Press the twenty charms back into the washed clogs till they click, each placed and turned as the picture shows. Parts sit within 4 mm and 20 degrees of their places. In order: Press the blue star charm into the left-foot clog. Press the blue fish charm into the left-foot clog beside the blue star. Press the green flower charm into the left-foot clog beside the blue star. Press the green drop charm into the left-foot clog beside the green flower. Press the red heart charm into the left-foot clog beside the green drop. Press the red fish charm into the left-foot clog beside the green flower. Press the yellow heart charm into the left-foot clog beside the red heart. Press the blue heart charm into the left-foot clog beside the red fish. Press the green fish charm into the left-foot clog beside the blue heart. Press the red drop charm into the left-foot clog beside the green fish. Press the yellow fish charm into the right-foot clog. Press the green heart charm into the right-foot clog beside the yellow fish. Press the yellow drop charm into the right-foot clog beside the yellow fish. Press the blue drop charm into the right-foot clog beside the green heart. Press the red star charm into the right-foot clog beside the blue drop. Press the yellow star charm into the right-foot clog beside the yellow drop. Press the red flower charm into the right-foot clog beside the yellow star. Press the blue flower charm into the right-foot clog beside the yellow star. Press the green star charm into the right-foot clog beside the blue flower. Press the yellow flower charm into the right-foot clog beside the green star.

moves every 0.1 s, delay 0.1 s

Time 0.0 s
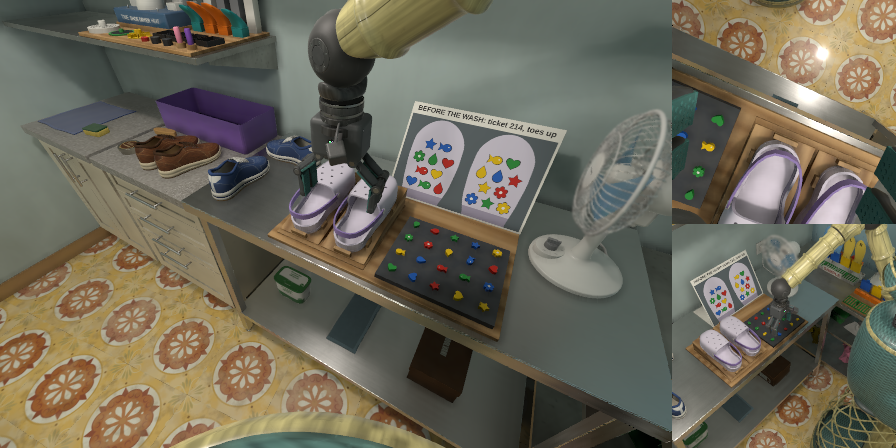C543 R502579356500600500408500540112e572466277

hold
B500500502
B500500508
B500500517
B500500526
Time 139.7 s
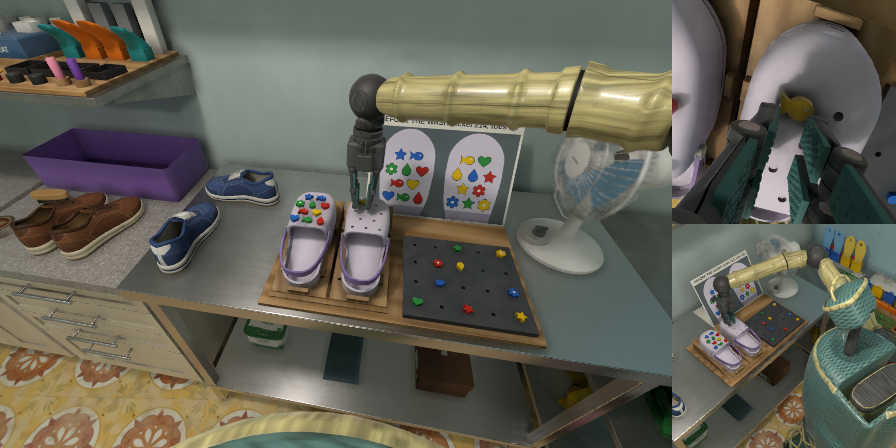C543 R517610395498599490598500482007e606533321

hold
hold
R500503500
R500509500
R500513499
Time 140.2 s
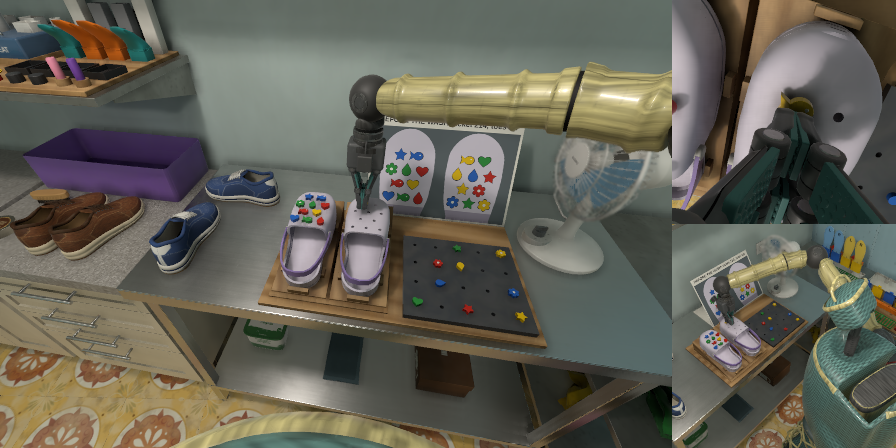C543 R517611395498599490598500482000e606534322

R500514499
R500509499
R501495500e500501500
R501487500
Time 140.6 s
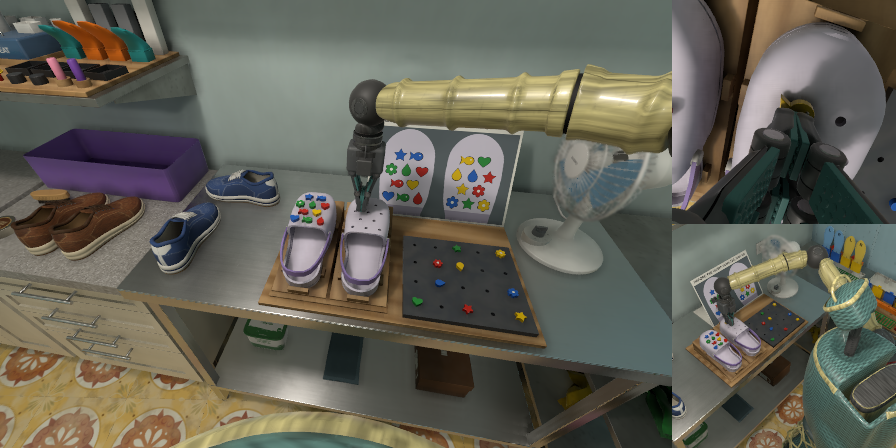C543 R517611395498600490598500482000e606533321

R500489499
hold
hold
R500500501
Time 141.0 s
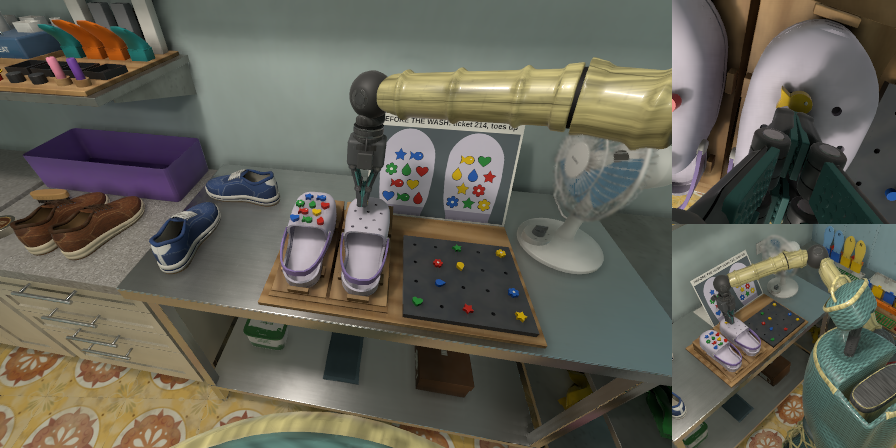C543 R517608395498599490598500482000e606532321

hold
hold
R500499500
hold
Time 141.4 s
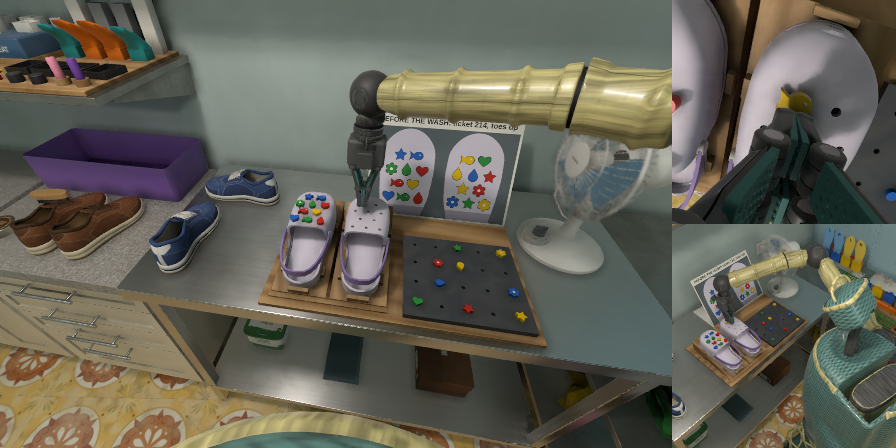C543 R517608395498599490598500482000e606532321

hold
hold
R509494482505513498535
R519488465510527497500e530464467
R526483452508534497500e535461460
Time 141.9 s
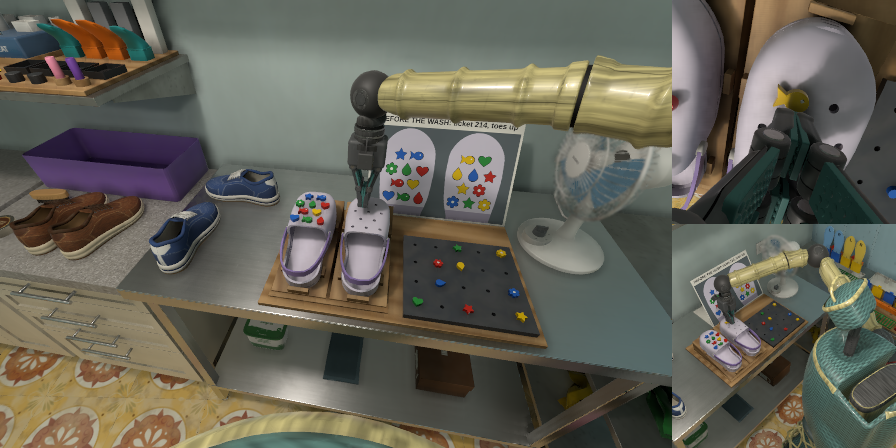C543 R520607389499600495595499469000e612524313

R528485448503537499500e532466460
R527490448500539500500e530468458
R527496448499539500500e527473459
R527506448499540500500e524478462
